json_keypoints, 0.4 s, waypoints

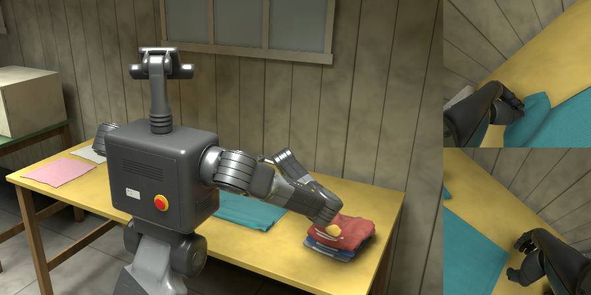R 557 -159 72, 0 0 -100, 100 1 0, 44, tips 15 17 124, 21 76 125, 4 77 125, -13 77 121, -28 78 109. L 620 160 31, 4 0 -100, -100 -1 -4, 0, tips 16 -40 126, 22 -52 126, 5 -51 127, -13 -47 122, -28 -49 109. Base. Camera -831 -707 905, 78 49 -39, 52 -85 -2
{"right": {"points": [557.5, -158.3, 192.2, 525.2, -158.9, 72.2, 589.2, -158.2, 72.1], "thumb": [15.2, 17.3, 124.1], "index": [20.9, 76.2, 125.2], "middle": [3.6, 76.6, 125.0], "ring": [-12.6, 77.1, 121.2], "little": [-27.6, 78.4, 109.0]}, "left": {"points": [615.5, 160.1, 150.8, 610.2, 159.8, 30.5, 630.2, 159.9, 31.3], "thumb": [15.7, -39.7, 125.5], "index": [22.3, -52.4, 126.3], "middle": [5.2, -50.7, 126.5], "ring": [-12.5, -46.6, 121.9], "little": [-27.8, -48.6, 109.3]}, "base": [0.0, 0.0, 0.000]}

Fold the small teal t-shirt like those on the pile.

{"right": {"points": [557.1, -158.4, 192.4, 524.7, -159.0, 72.4, 589.0, -158.3, 72.3], "thumb": [15.1, 17.4, 124.1], "index": [20.5, 76.5, 124.9], "middle": [3.6, 76.7, 125.0], "little": [-27.1, 78.3, 109.7]}, "left": {"points": [594.0, 159.0, 180.8, 594.5, 159.4, 60.4, 614.7, 159.5, 62.1], "thumb": [21.2, -85.0, 98.7], "index": [18.0, -26.6, 113.2], "middle": [4.9, -36.0, 118.5], "ring": [-12.5, -46.5, 121.9], "little": [-27.8, -49.3, 109.2]}, "base": [0.0, 0.1, 0.000]}
